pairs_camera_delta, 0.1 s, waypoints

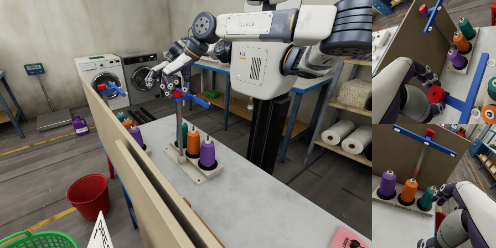R -144 -193 961, -5 98 19, -90 4 -43, 73, tips 15 3 124, 24 91 126, 6 91 125, -10 40 66, -22 39 59. L -31 -107 641, 5 87 49, 99 4 -16, 24, tips 15 -26 124, 24 -66 125, 6 -65 125, -10 -42 56, -22 -42 51. Camera 535, -4 -87 -49

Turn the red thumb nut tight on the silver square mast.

R: position x=+0 y=+0 z=-1 rotation rx=+0.0 ry=+0.1 rz=-0.6 grip=+1 thumb thumb_x=+0 thumb_y=+0 thumb_z=+0 index index_x=+0 index_y=+0 index_z=+0 middle middle_x=+0 middle_y=+0 middle_z=+0 ring ring_x=+0 ring_y=+0 ring_z=+0 little little_x=+1 little_y=+0 little_z=-1 | L: position x=+0 y=+1 z=+1 rotation rx=+1.4 ry=+22.0 rz=+12.8 grip=-15 thumb thumb_x=+2 thumb_y=-18 thumb_z=-5 index index_x=-1 index_y=+9 index_z=-3 middle middle_x=+0 middle_y=+9 middle_z=-3 ring ring_x=+0 ring_y=+0 ring_z=+0 little little_x=+1 little_y=+1 little_z=+0
